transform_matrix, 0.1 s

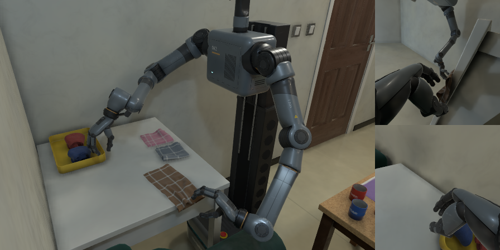R 678 -51 886, 0 11 -99, 100 5 1, 26, tips 17 25 123, 25 68 125, 6 68 125, -14 68 121. L 446 322 785, 64 -65 -41, 1 54 -84, 57, tips 17 -10 124, 27 -84 125, 6 -84 125, -16 -84 121. Base. Camera 861 925 1477, -46 -76 -46, -86 51 0
right matrix: -0.049 0.999 0.001 0.678 0.993 0.049 0.106 -0.051 0.106 0.006 -0.994 0.886; gripper: 0.026; thumb: 0.017 0.025 0.123; index: 0.025 0.068 0.125; middle: 0.006 0.068 0.125; ring: -0.014 0.068 0.121
left matrix: -0.764 0.007 0.645 0.446 -0.540 0.539 -0.646 0.322 -0.353 -0.842 -0.408 0.785; gripper: 0.057; thumb: 0.017 -0.010 0.124; index: 0.027 -0.084 0.125; middle: 0.006 -0.084 0.125; ring: -0.016 -0.084 0.121
base: 0.000 0.000 0.000

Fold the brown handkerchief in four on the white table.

right thumb: 0.017 0.025 0.124; index: 0.026 0.068 0.125; ring: -0.015 0.069 0.121
left matrix: -0.766 0.004 0.643 0.449 -0.539 0.542 -0.645 0.304 -0.352 -0.840 -0.413 0.782; middle: 0.006 -0.083 0.125
